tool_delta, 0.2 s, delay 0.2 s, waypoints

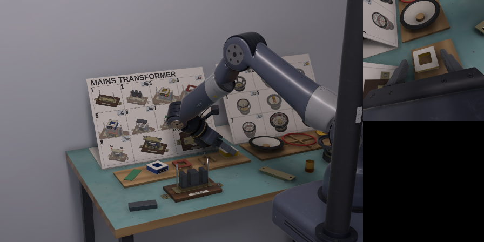R 147 654 1583, 71 63 32, 42 0 -91, 74. Base. Camera 689, 0 33 94, 100 0 0

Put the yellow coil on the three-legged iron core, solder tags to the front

R493499507500500501500 B500501499
